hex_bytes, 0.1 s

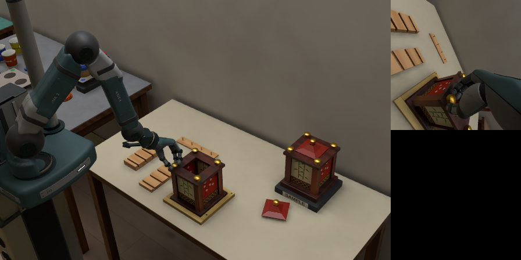R -158 1173 1406, 30 92 -24, 61 0 79, 20, tips 15 31 124, 24 66 126, 6 65 126. Base. Camera 1361, -4 59 81, 100 7 0

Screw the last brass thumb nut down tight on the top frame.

8098008038658E9912FCE80E8807BC7FC7B07E27F37CC7D9800800800
